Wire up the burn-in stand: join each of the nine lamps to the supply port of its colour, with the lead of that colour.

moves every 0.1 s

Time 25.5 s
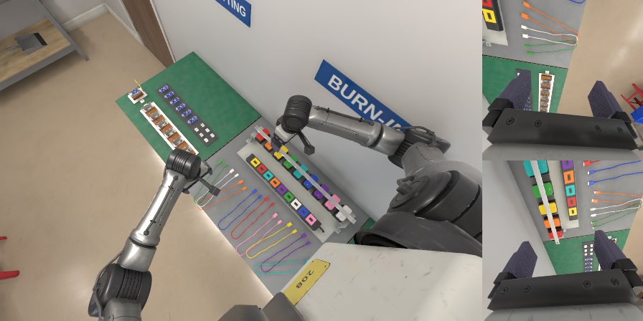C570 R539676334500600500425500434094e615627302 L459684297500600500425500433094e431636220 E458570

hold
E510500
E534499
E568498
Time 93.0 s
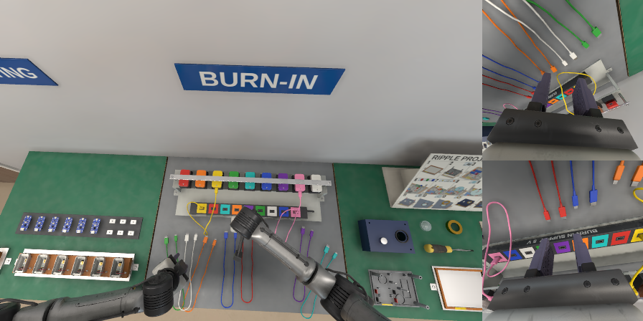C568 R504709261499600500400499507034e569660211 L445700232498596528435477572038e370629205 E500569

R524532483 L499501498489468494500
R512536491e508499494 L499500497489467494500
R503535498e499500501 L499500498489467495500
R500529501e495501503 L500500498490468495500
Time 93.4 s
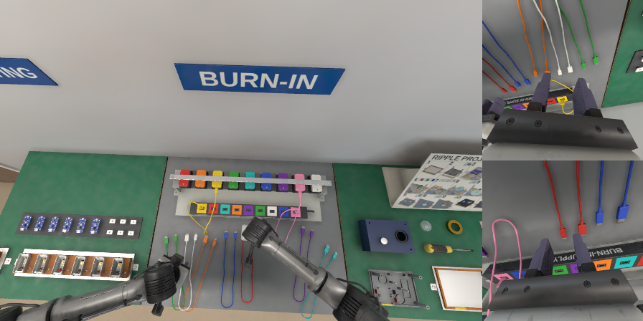C568 R511723257499600500400499507034e574659207 L445700231496599511408492537038e372631202 E500569

R500517500e496501502 L501501499491471496500
L501500498492476496500
R500500500 L501500499495486498500e500500500
hold
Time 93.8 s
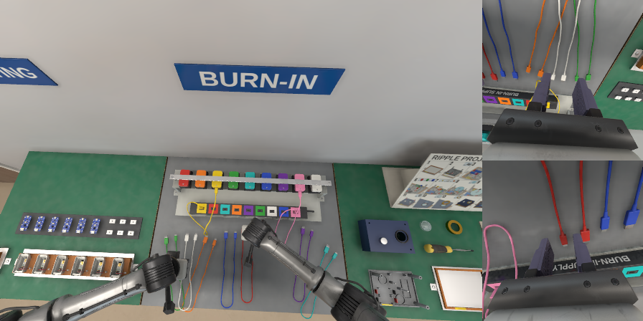C568 R511727257499600500400499507034e573659208 L445700231500600500400500505038e373632200 E500569

hold
hold
R501506500500499499488
R501513500500498499500
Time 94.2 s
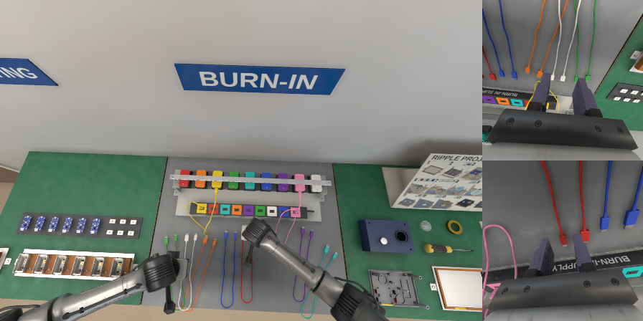C568 R511728257500600500400500507034e573659208 L445700231500600500400500505038e373632200 E500569

R500516500
R500514499500498500500
R500512500
R500509500
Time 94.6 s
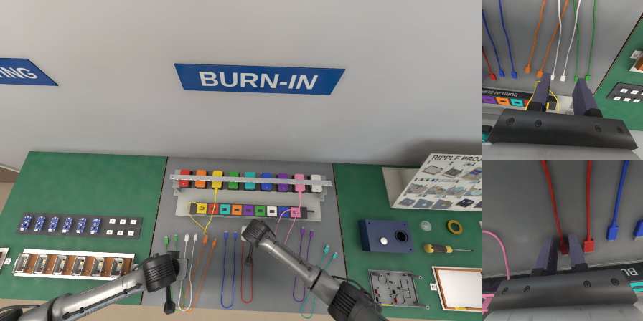C568 R511734257500600500400500504022e571660209 L445700231499600500400499505038e373632200 E500569

R500505500
hold
hold
R500500501500500500478
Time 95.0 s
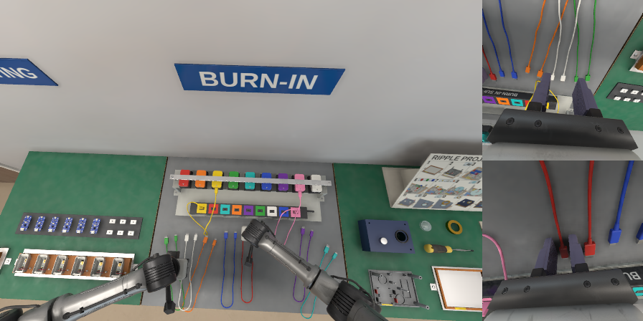C568 R511736256500600500400500504022e571660209 L445700231499600500400500505038e373632200 E500569

hold
R500500500
hold
hold
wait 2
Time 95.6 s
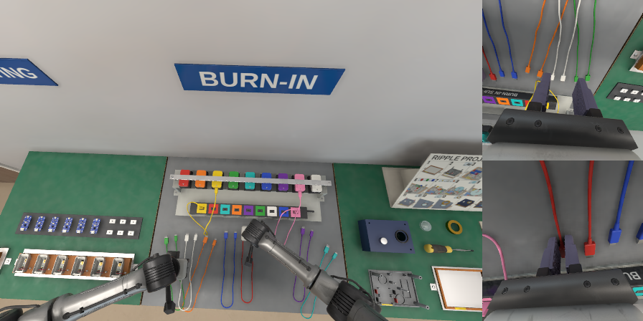C568 R511736257500600500400500504011e571660209 L445700231499600500400499505038e373632200 E500569

hold
R500492497 L514503507501500500500
R500481494 L529506514
R502468492 L543509520502501499500
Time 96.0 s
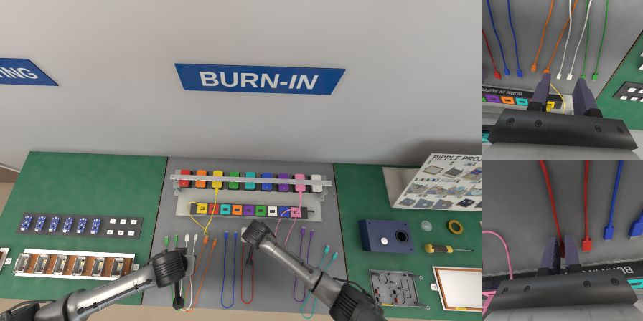C568 R511730255500600500400500504011e572659208 L452702234500600501400500505038e377637202 E500569

R503460494 L547510522
R507456498e517497496 L549510523502501500500
R517459503e522496500 L550510523
R532466509e529493502 L551510523502501500500
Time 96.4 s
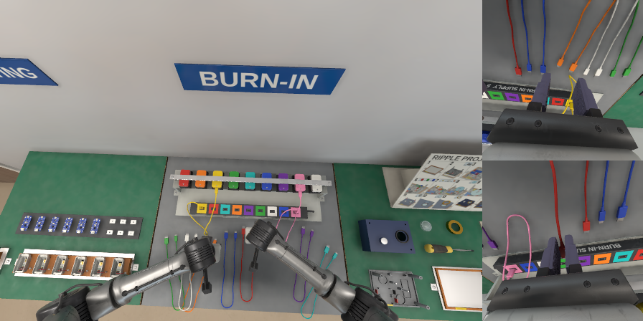C568 R516713255500600500400500504011e579658205 L472706244500600503400500506038e396650208 E500569

R543474513e535490503 L551510524502501500500
R549479517e539487504 L551510524502501500500
R549481518e538485505 L549511523502501499500
R544482516e534485504 L544513520502501499500
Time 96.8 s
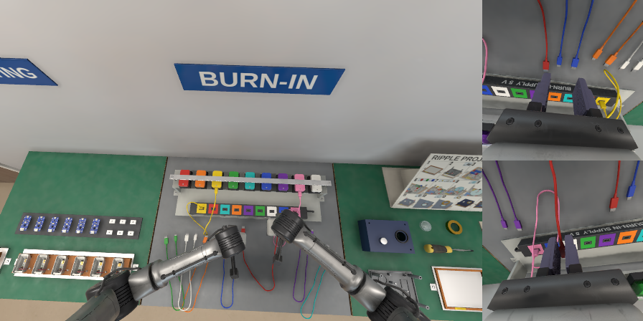C568 R535705261500600500400500504011e594653206 L493711253500600506400500508038e416657216 E500569

R536486512e528487503 L535517516
R521492507 L521525510501500500500
R508497503 L509531504
L500531500
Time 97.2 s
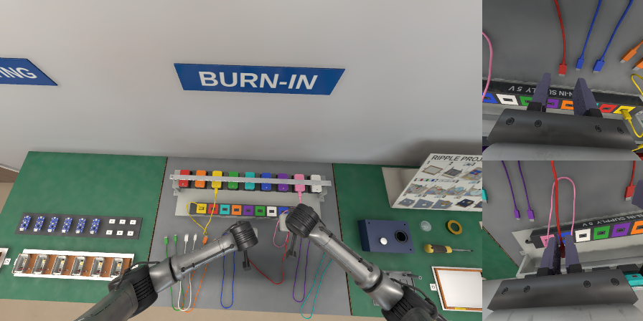C568 R543701264500600500400500504011e601650207 L501721257500600507400500508038e428659220 E500569

L498526499
L500515500e502499503
hold
hold
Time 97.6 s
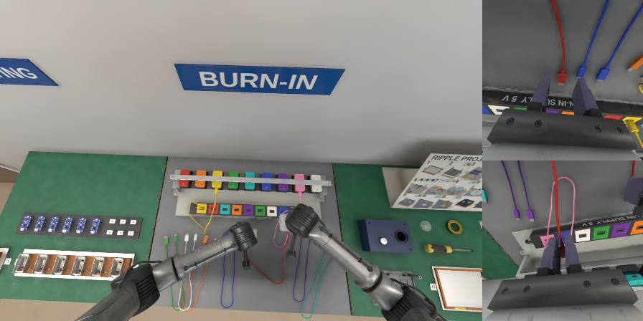C568 R543702264500600500400500504011e601650207 L501727257500600507400500508038e429659220 E500569

hold
L500507500500496500488
L500514502500493500500
L500517502500493500500
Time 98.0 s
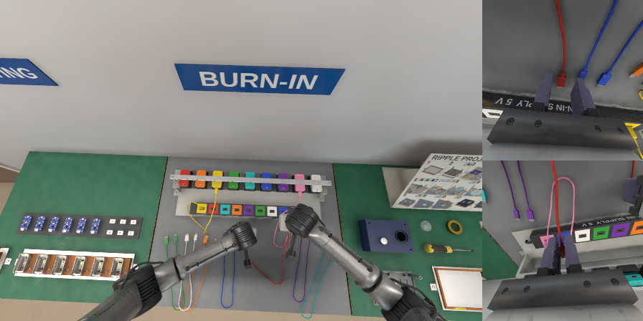C568 R543702264500600500400500504011e601650207 L501730257500600507400500502028e431659220 E500569

L500515501500495500500
L500513500
L500510500
hold
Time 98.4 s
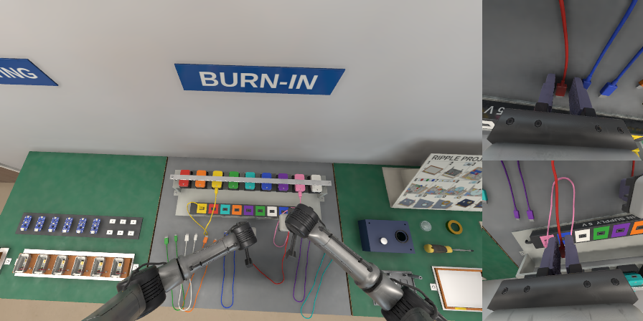C568 R543702264500600500400500504011e601650207 L501735257500600507400500499026e433659219 E500569

L500502500
hold
L500500500500500500474
hold
hold
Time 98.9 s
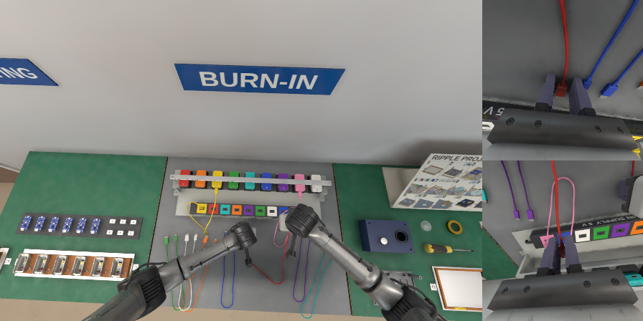C568 R543702264500600500400500504011e601650207 L501735257500600507400500499026e433659219 E500569

hold
hold
hold
hold
hold
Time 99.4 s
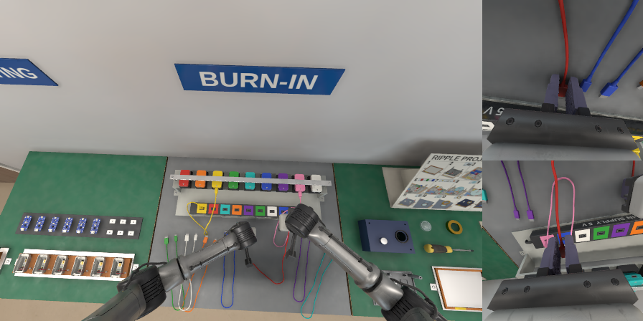C568 R543702264500600500400500504011e601650207 L501735257500600507400500499015e433659219 E500569

R500498502 L500491496500501500500
R500495505 L500481492501503500500
R500493508 L499470488505510501500
R500493509 L499463487508518503500
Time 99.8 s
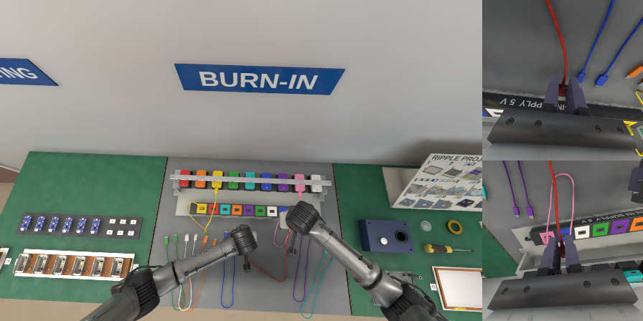C568 R543700266500600500400500504011e601650209 L501726254500599511400499508015e429659217 E500569

R500492509 L499459487511525505500e478496506
R500492509 L499458489513529506500
R500492510 L498465493513530508500
R500493509 L498472496513529511500
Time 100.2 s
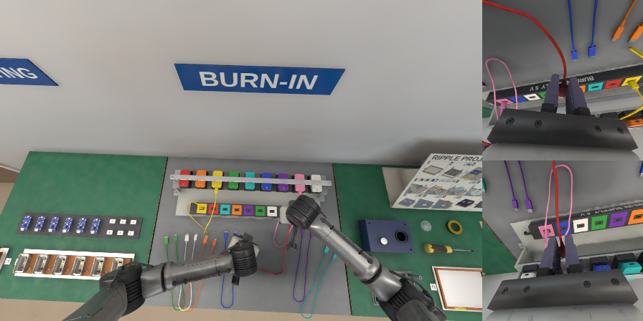C568 R543696270500600500400500504011e601650212 L500711250498596528412485545015e421658220 E500569

R499493509 L499477499514528512500
R497493509 L500479500514528512500
R493495509 L499480500513528513500e496494523
R490498507 L498480500513528513500e497493525
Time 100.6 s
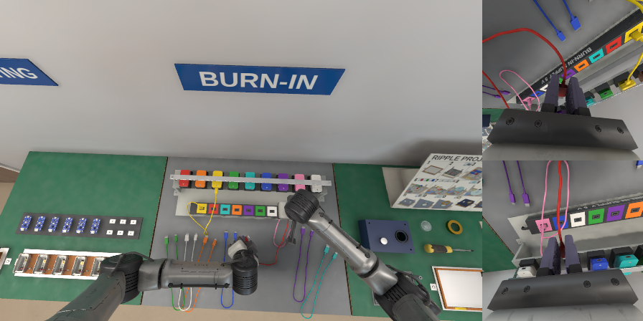C568 R541694273500600500400500504011e599650215 L500702249497588548440461570015e419656228 E500569

R493500504 L499480500513528514500
L499481500513527515500
L500484501513525517500
L499488502513523520500
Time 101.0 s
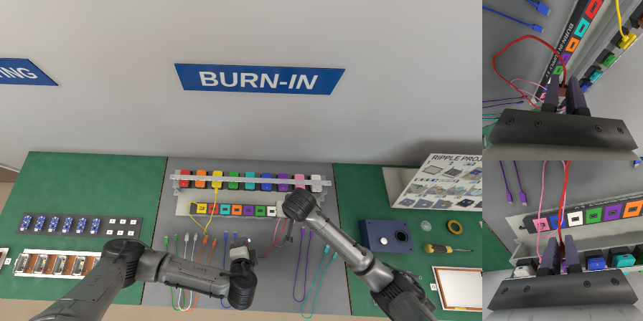C568 R540694274500600500400500504011e597651216 L499695250500577564480438576015e419653237 E500569

L498490502514521522500e512495521
L498491502514520522500e513495519
L499491502514520522500e508499507
L498491502513520523500e500503493
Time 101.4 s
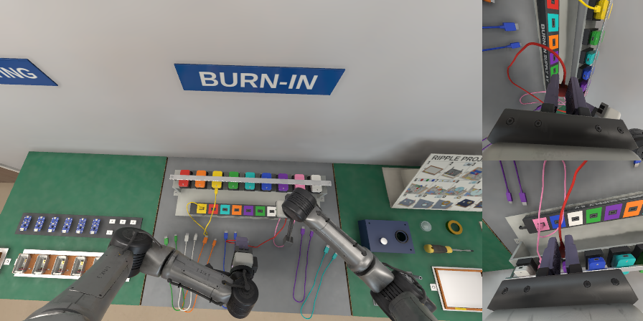C568 R540694274500600500400500504011e597651216 L498691251498562578523424561015e423651244 E500569

R499500499 L498492501513519523500e495505485
L499492501514519524500e493505483
L499494502514517525500e494505482
L499496503514515526500e495506480
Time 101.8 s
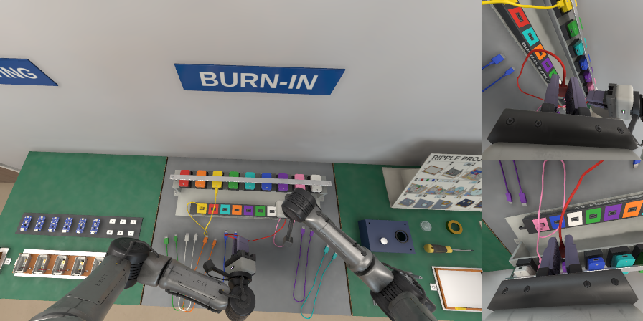C568 R539694274500600500400500504011e597651216 L498688251501546589561430536015e421653237 E500569

L498499503514512528500e497507477
L499500504514510529500e499507475
L499501503514509529500e499507474
L499501503514509529500e498506474
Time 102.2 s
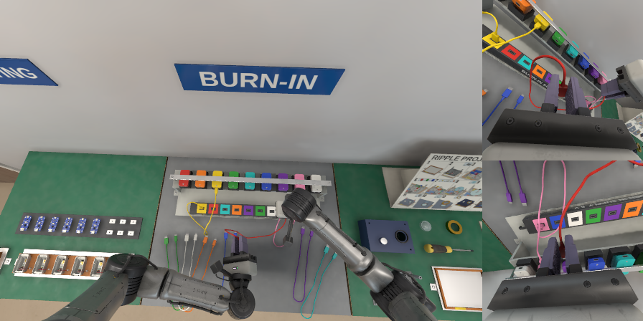C568 R539694274500600500400500504011e597651216 L497688253499528596589456514015e420656227 E500569

L499502503514509529500e498505477
L499502503514508529500
L500501503513507526500
L500500503510506521500
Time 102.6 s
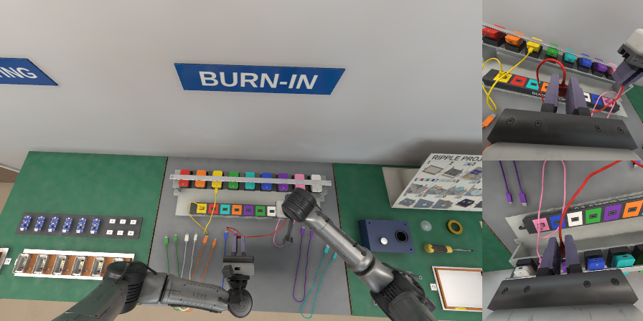C568 R539694274500600500400500504011e597651216 L497688254502509600600492498015e420657223 E500569

L500501502506504513500
hold
hold
hold
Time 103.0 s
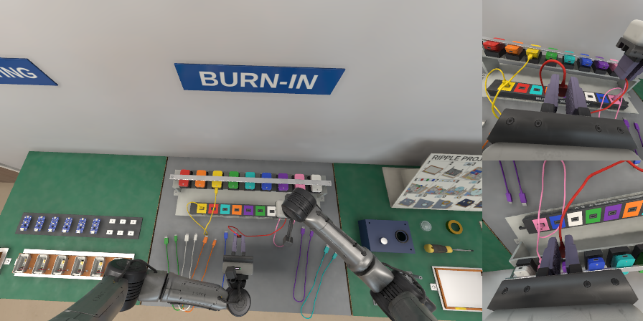C568 R539694274500600500400500504011e597651216 L497689254504506600600500496015e420657224 E500569

hold
hold
B500506500
B501519500
R498500500 B502536500
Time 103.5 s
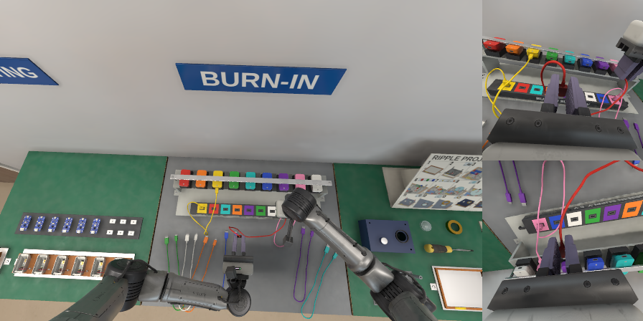C568 R540694274500600500400500504011e597651216 L498689254504506600600499496015e420657224 E500569

B502549500
B502554500
B502551500
B502541500
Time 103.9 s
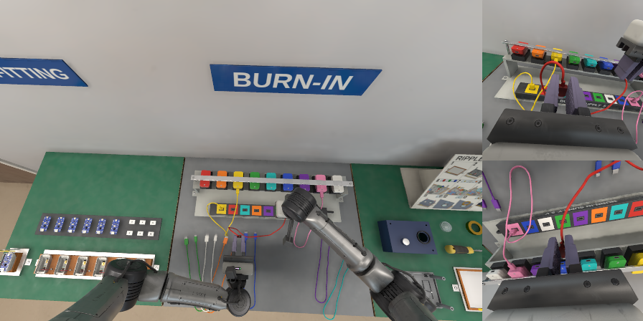C568 R539694274500600500400500504011e597651216 L497689254504506600600500496015e421657224 E500569

B501525500
hold
hold
hold
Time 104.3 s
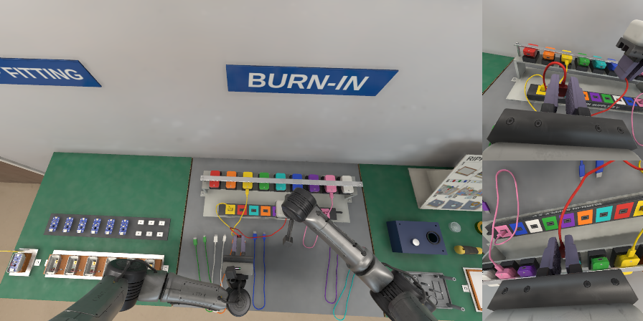C568 R539694274500600500400500504011e597651216 L497689254504506600600500496015e420657224 E500569

hold
L498500500
hold
hold
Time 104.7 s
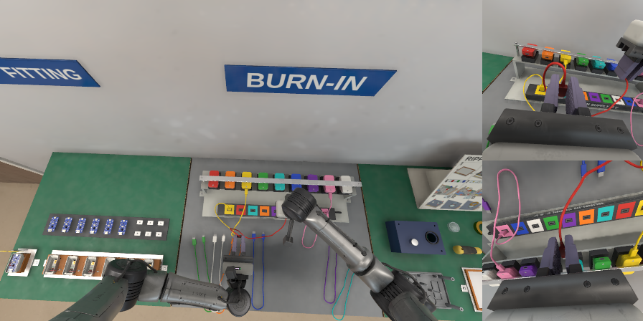C568 R539694274500600500400500504011e597651216 L497689254504506600600500496015e420657224 E500569

hold
hold
L501502501
R503502501 L507511507
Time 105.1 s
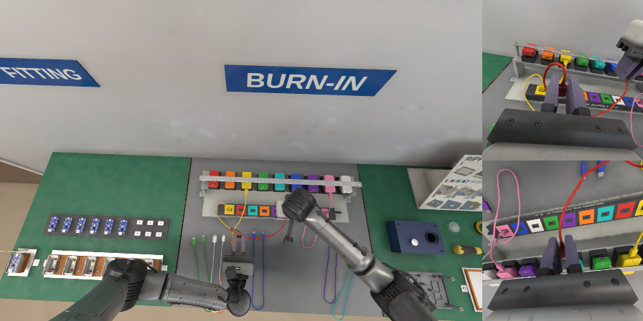C568 R539694274500600500400500504011e597651216 L497689254504506600600500496015e421657224 E500569

R505505501 L515522515
R508508502 L522531522
R509509502 L523536525499501500500
R509509502 L517537526
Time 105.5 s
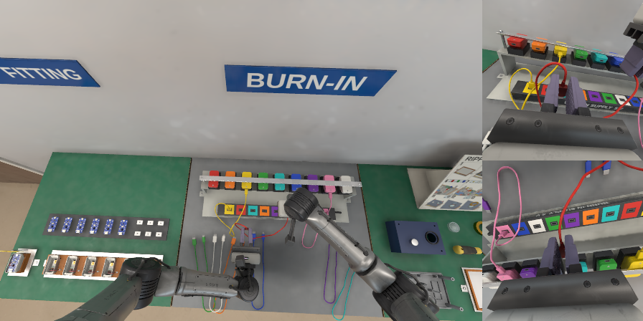C568 R542697275500600500400500504011e599650216 L505700262505505600600500495015e432658225 E500569

R509508502 L510534526
R508508502 L505529527
R507507501 L503523529
L500514531
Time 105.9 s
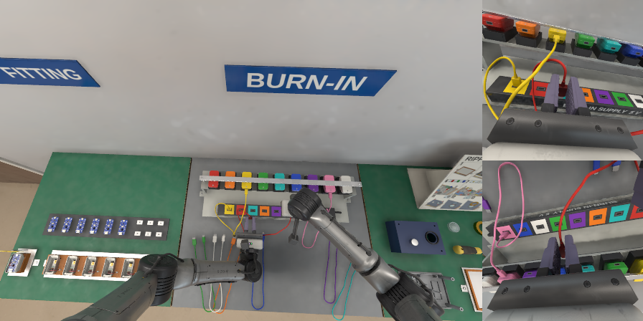C568 R545700275500600500400500504011e600650215 L508713274505506600600500495015e442658227 E500569

R501501500 L497506529
L488502521e494496514
L481501511e484497510
L478501501500500501500
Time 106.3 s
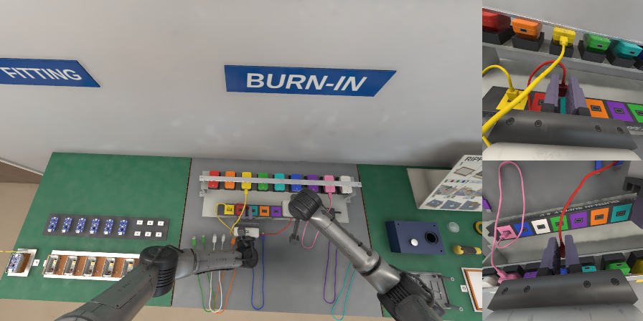C568 R546700275500600500400500504011e601650215 L504715283505507600600500495015e441657232 E500569

L481501496
L489501496
hold
hold
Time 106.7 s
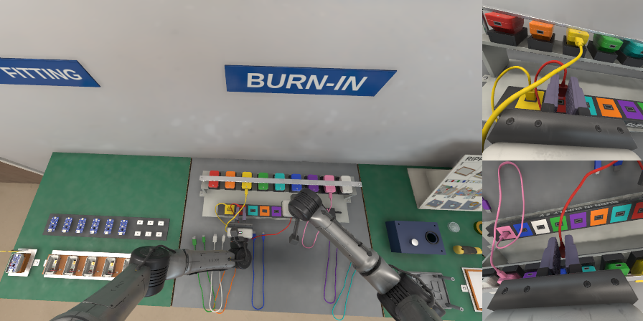C568 R546700275500600500400500504011e601650215 L499715282505506600600500495015e436657232 E500569

hold
hold
L499502500
L500504499
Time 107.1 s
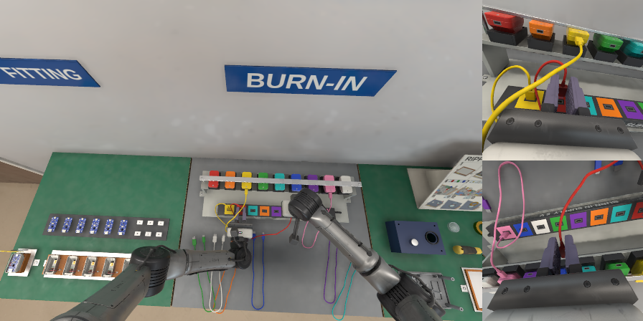C568 R546700275500600500400500504011e601650215 L499715282505506600600500495015e436657232 E500569

L500505499
L500505500
L500505500
L500506500
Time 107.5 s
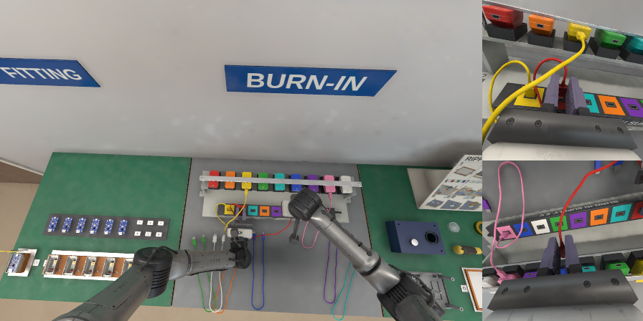C568 R546700275500600500400500504011e601650215 L499717281505506600600501495015e438657231 E500569

L500505500
L500505500
hold
hold
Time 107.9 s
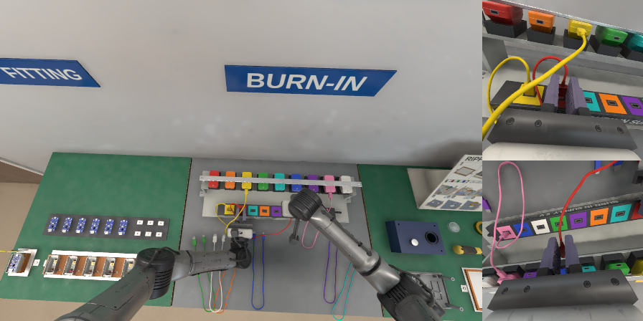C568 R546700275500600500400500504011e601650215 L499719281505506600600500495015e440657231 E500569

hold
R500500500 L500505500
L500507500
L500508500
L499508500
